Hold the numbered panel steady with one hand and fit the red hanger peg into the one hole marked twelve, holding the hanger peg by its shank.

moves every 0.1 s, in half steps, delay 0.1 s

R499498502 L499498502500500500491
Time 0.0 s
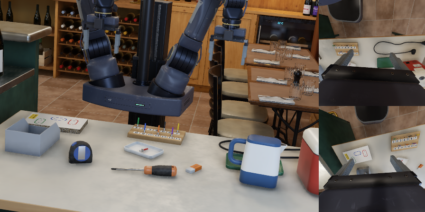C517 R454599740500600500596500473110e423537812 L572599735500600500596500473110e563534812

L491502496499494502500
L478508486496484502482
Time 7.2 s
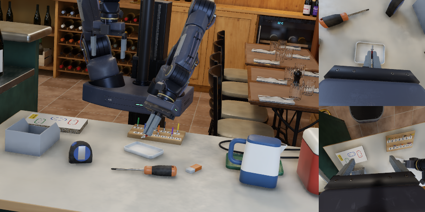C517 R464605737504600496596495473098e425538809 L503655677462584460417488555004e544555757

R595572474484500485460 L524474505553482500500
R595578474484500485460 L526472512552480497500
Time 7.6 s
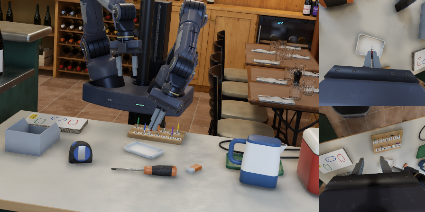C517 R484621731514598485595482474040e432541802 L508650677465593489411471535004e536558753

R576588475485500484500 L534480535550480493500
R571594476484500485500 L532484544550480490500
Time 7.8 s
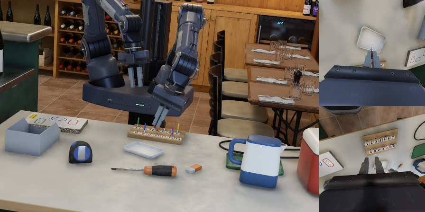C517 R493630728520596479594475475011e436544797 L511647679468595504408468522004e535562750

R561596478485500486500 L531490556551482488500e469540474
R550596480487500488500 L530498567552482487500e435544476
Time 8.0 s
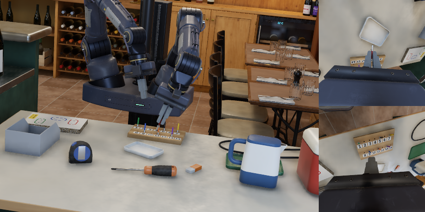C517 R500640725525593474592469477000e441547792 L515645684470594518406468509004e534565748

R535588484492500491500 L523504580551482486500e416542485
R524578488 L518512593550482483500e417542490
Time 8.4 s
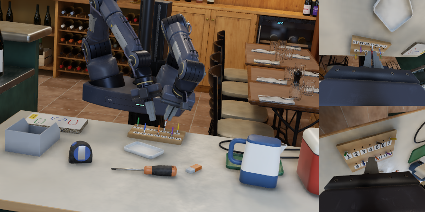C517 R509659721530590469590462479000e449556783 L521647699475584548403479486004e519573745

R503522500 L500536563522494491500e466518502
R499518502 L498542546e477514500
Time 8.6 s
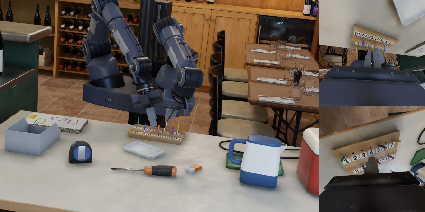C517 R510664720530590469590462479000e451559781 L521650708477579557403486480004e514575745

R498512499 L500536527e487512498
R499510502 L499526512500500500500
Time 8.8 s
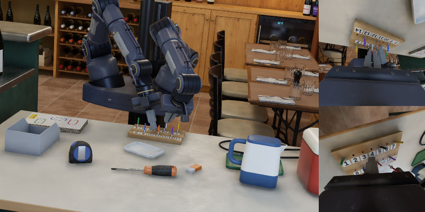C517 R510666720530590469590462479000e452560781 L521654713478576561403489478004e511577745

R499508502 L499516502
hold
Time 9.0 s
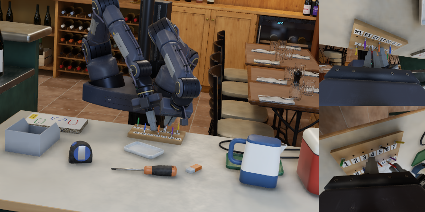C517 R510666720531590469590462479000e452560780 L521657714478576561403489478004e510578745

hold
hold
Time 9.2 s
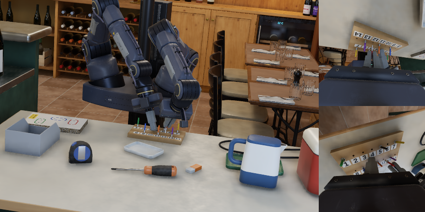C517 R510666720531590469590462479000e452560780 L521658714478576561403489478004e510578744

L499500502502500501500
L497504500504500501500
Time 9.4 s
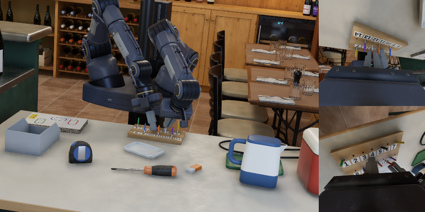C517 R510666720531590469590462479000e452560780 L521658714478576561403489478004e510578744

L497506500
L498506499
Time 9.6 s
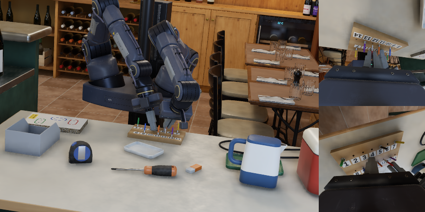C517 R510666720531590469590462479000e452560780 L521659714477575562403489478004e511579744

L498508499
L498508499
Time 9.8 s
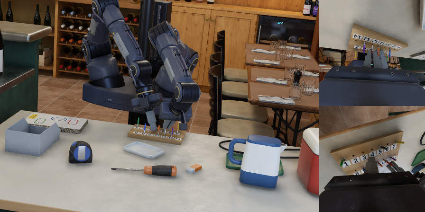C517 R510666720531590469590462479000e452560780 L521660713477575562403489477004e511580743

L500504500
hold
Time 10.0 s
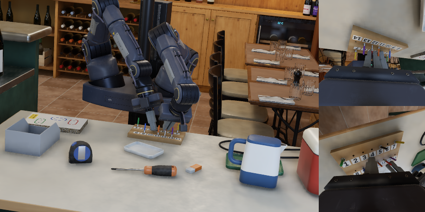C517 R510666720531590469590462479000e452560780 L521661713477575562403490478004e511581743

hold
L499500502
L500506500
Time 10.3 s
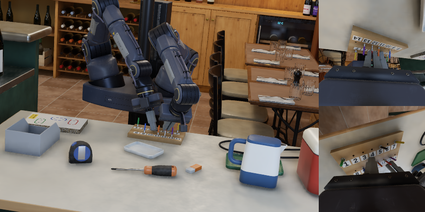C517 R510666720531590469590462479000e452560780 L521661713477575562403489477004e511581743

L498510499
L498510499
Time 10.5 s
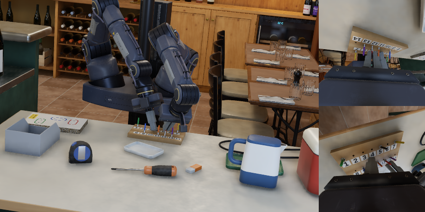C517 R510666720531590469590462479000e452560780 L521662713477575562403489478004e511582743

L498506499
L498508499
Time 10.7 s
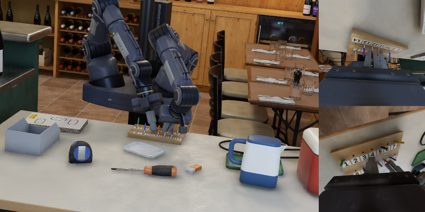C517 R510666720531590469590462479000e452560780 L521662713477575563403490478004e511582742

hold
L498508499
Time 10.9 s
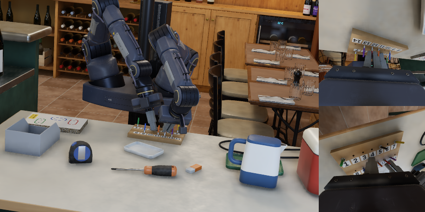C517 R510666720531590469590462479000e452560780 L521662713477574563403490478004e511583742

hold
hold
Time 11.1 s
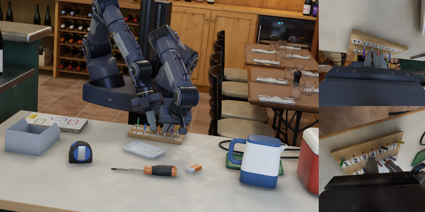C517 R510666720531590469590462479000e452560780 L521663713478575563403490478004e511583742

L500504500
hold
hold
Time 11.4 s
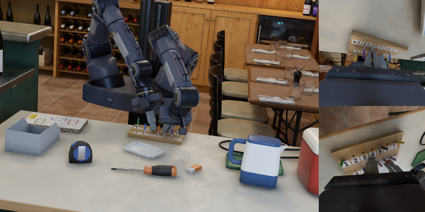C517 R510666720531590469590462479000e452560780 L521663712477575563403489478004e511584742

L499498502
hold
L499496502
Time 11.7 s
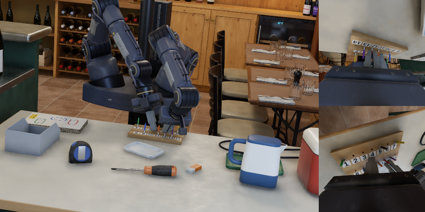C517 R510666720531590469590462479000e452560780 L521663712477575563403489478004e511583742

hold
hold
hold
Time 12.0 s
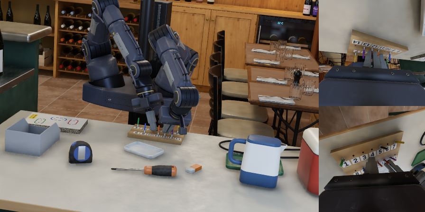C517 R510666720531590469590462479000e452560780 L521663712478575562403490478004e511583742

hold
L500496503500500500510
L500496503500500500509
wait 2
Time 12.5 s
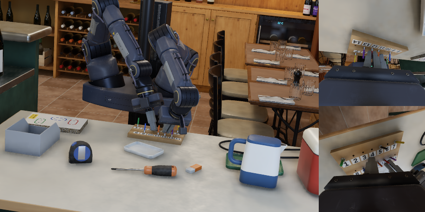C517 R510666720531590469590462479000e452560780 L521663712478575562403490478004e511583742

L499496502
hold
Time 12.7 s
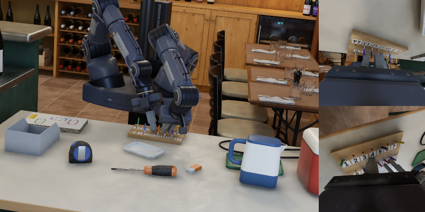C517 R510666720531590469590462479000e452560780 L521663713477575562403490478013e511583742

R498502503 L499494502
R498488503 L500484500
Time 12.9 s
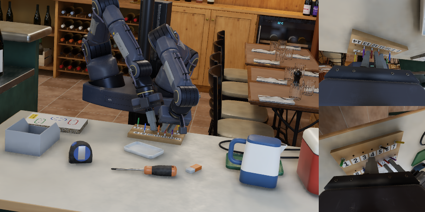C517 R510666720531590469590462479000e452560780 L521663712477575562403490478013e511583742

R496468505 L500468500
R495444506 L500454500
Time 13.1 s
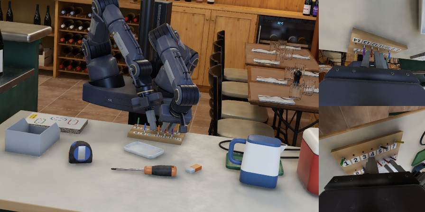C517 R510665720530590469590462479000e452560781 L521661712477575562403490477013e511582742

R489428514498500499540 L500442500500500500540
R483416520498500499540 L500430500500500500540e497480510
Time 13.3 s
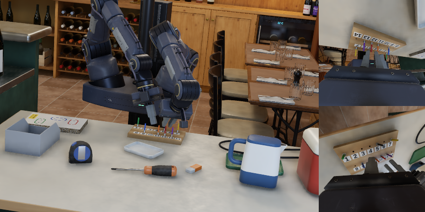C517 R509658721531590469590462479000e450557783 L521656712478575562403490478013e512580743

R476418525500500500540 L499430502500500500540e492482511
R471428528500500500540 L498434503500500500540e493482512
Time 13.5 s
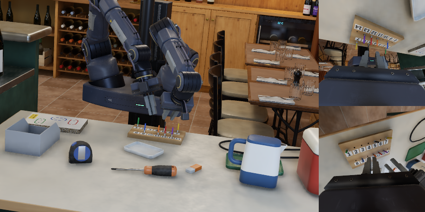C517 R508649723531590468590462479012e447552787 L521648712478575562403490478027e511577745

R474446528500500500540 L498448506e497482510
R480464523500500500527 L498464509e498486509
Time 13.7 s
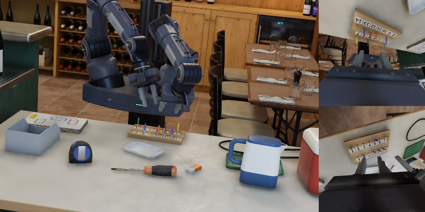C517 R505642726531590468590461479041e443548792 L521642712477575562403489478056e511574746

R488478513 L498480509
L499492504
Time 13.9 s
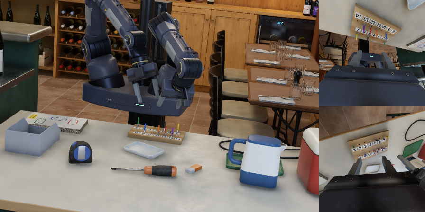C517 R503639728531590468590462479060e440545795 L521638713477575562403489478060e510572748

hold
hold
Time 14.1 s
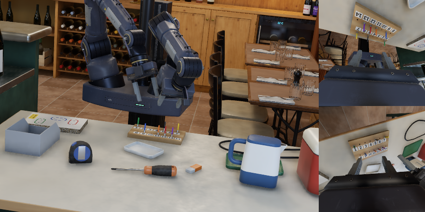C517 R502639728531590468590462479060e439544796 L521638713478575562403490478060e510572748

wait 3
R499498504
hold
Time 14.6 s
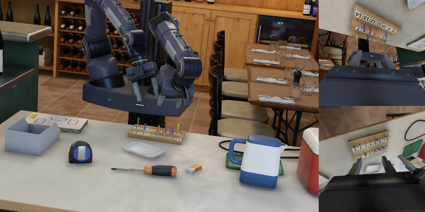C517 R503639728531590468590462479060e439544796 L521638713477575562403489478060e510572748

R498498503
hold
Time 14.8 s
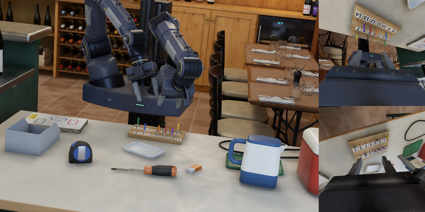C517 R502639728531590468590462479060e439544796 L521638713477575562403489478060e510572748

hold
hold
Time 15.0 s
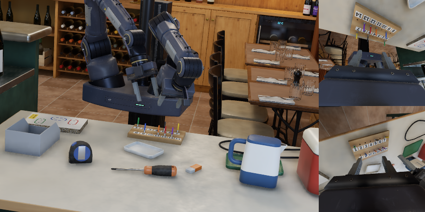C517 R502639728531590468590462479060e439544796 L521638713477575562403489478060e510572748

hold
hold
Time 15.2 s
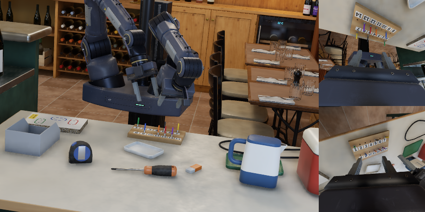C517 R502639728531590468590462479060e439544796 L521638713477575562403489478060e510572748

hold
hold
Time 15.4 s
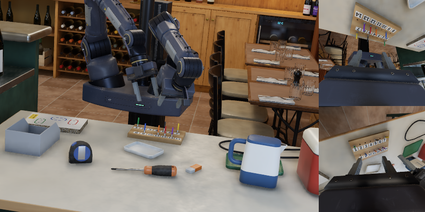C517 R502639728531590468590462479060e439544796 L521638713477575562403489478060e510572748

hold
hold
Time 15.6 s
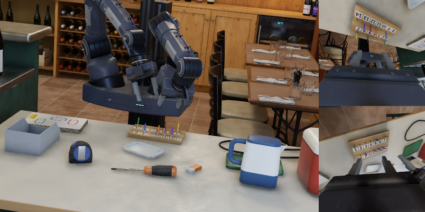C517 R502639728531590468590462479060e439544796 L521638713477575562403489478060e510572748

done
